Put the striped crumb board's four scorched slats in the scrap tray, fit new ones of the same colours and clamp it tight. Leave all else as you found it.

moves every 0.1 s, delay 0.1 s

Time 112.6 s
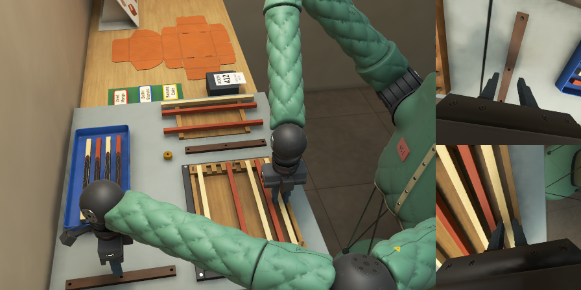C542 R543735455500600500599500516019e551609560 L443725397500600500483500598040e562668351

R501494501
R501488501
R501477502
R499468505499499500500
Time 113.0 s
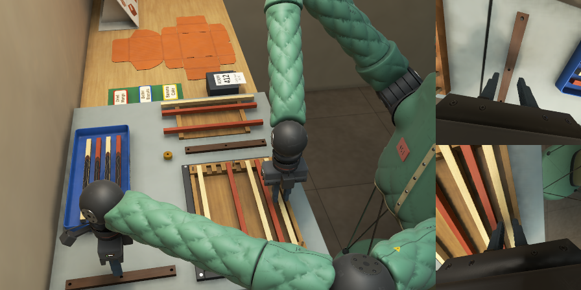C542 R543730455500600500599500516019e553608562 L443725397500600500483500598040e562668351

R490467520499491500500
R480471537500481500509
R473484549500474500500
R471494553500470500500
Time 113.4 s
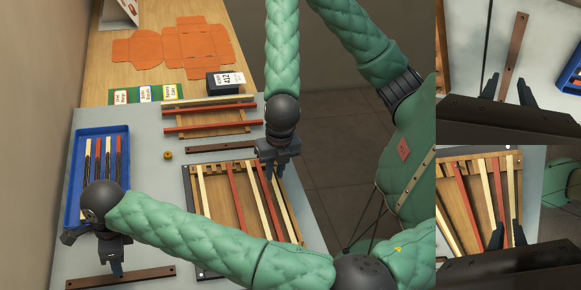C542 R537719466500600499594500535019e554610577 L444724397500600500483500598040e562668351

R470499554501468500500e494536556
R470499554501467501500e498536553
R472498553500467501500e501537551
R472499553500467500500e503537548
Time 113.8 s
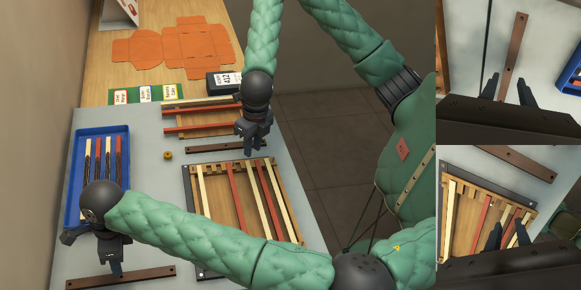C542 R521718493500600499561501579028e555628611 L443725397500600500483500598040e563668351

R470500553501468501500e505536543
R469499554501467501500e507536540
R471498553501467500500e509534536
R471498552501468501500e510531532
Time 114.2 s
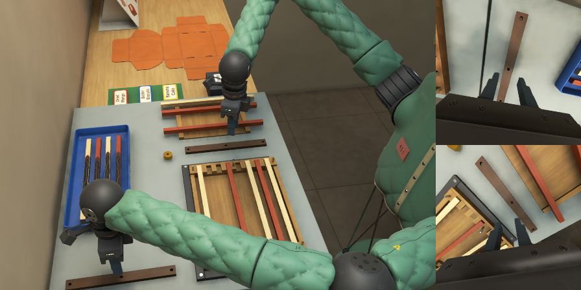C542 R508719517501600499516501599028e560644631 L443725397500600500483500598040e562669351

R474499547501474501500e508526525
R478499540501480500500e506520518
R483499529500488500500e503514511
R490499517500495501500
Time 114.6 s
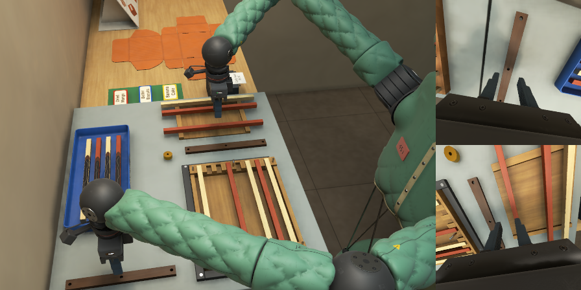C542 R498719534501600499486501599028e565652640 L443724397500600500483500598040e563668351

R496499507
hold
hold
hold
hold
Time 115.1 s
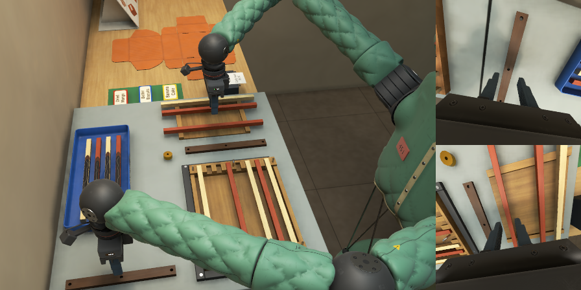C542 R496719537500600499484500599028e566654643 L443725397500600500483500598040e562668351

hold
R502498499
R502498497
hold
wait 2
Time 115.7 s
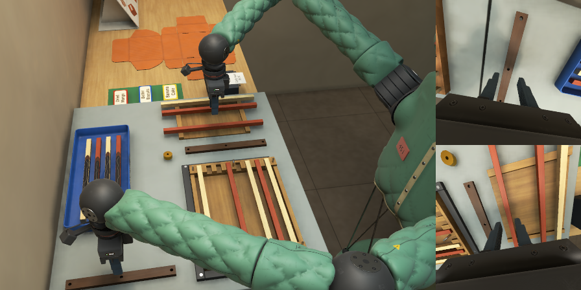C542 R496719537500600499484500599028e566654643 L443725397500600500483500598040e562668351

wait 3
R502503499
R502509499
R501519499
R501527499
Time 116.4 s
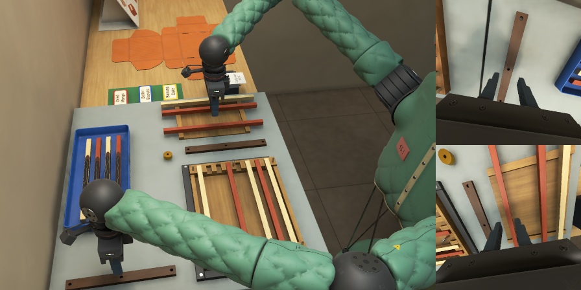C542 R497721536500600500484500599028e566655643 L443725397500600500483500598040e562668351

R501528500
R501524500e488520498
R501516500e489518498
R502509499e491510496
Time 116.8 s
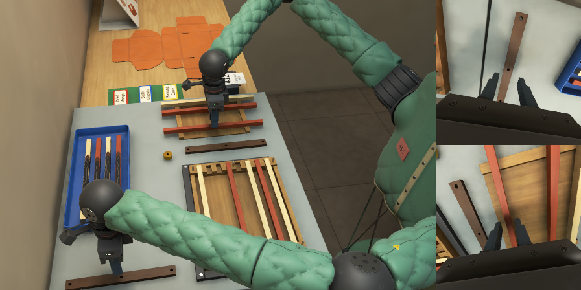C542 R496733536500600500484500599028e563661643 L443725397500600500483500598040e562668351

R502502499500500500500
R501500499
hold
hold
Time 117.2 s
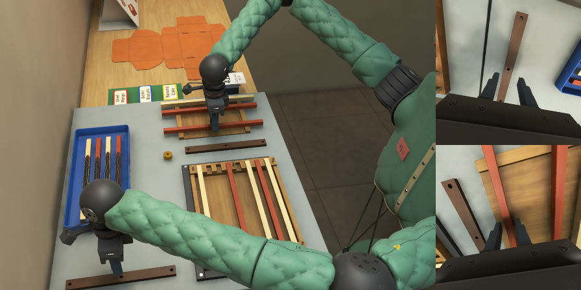C542 R496736536500600500484500599028e562663644 L443724397500600500483500598040e563668351

R501498500501500500479
hold
hold
hold
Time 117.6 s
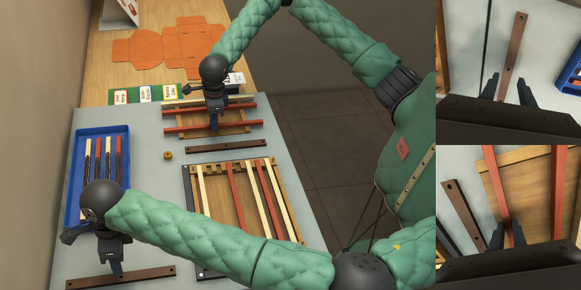C542 R496736537500600500484500599013e562663643 L443725397500600500483500598040e562668351

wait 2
R501497499
R501492499
R502484499
R502469497500498500500
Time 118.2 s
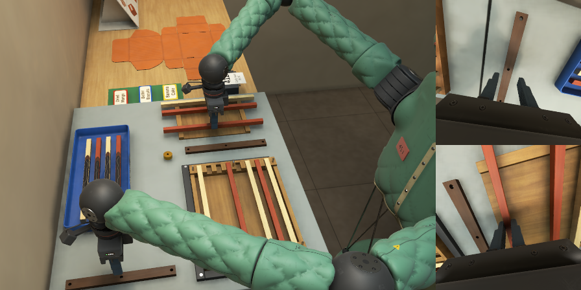C542 R496733536500600500484500599013e563662643 L443725397500600500483500598040e562668351

R504458491500494499500
R509458474500484497500e486480478
R514468458500475496500e477478467
R516481446500470495500e469482459
